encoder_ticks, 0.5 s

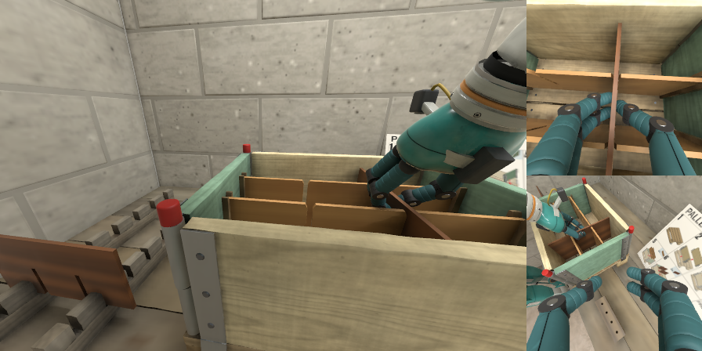R joints 45 120 -48 99 -23 58 -162, 407 -440 1099, 39 54 -74, 81 -58 0, 34, tips 0 -26 145, 12 25 147, -12 25 147. L joints 113 6 -92 83 -109 77 11, 443 -172 951, 53 1 -85, -7 -100 -6, 0, tips 0 8 145, 12 -8 146, -12 -8 146. Torso joints 481. Base. Head 3 20. Camera 201 5 1076, 94 5 -34, 5 -100 0
2554,3416,1504,3176,1785,2711,203,34,0,-26,145,12,25,147,-12,25,147,3339,2111,1001,2991,810,2926,2172,0,0,8,145,12,-8,146,-12,-8,146,481,0,0,2048,2081,2276

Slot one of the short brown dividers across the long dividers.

2554,3415,1504,3176,1784,2712,203,34,0,-27,146,12,25,147,-12,26,147,3336,2110,999,2990,807,2925,2173,8,0,13,145,12,-13,147,-12,-13,147,481,0,0,2048,2080,2276
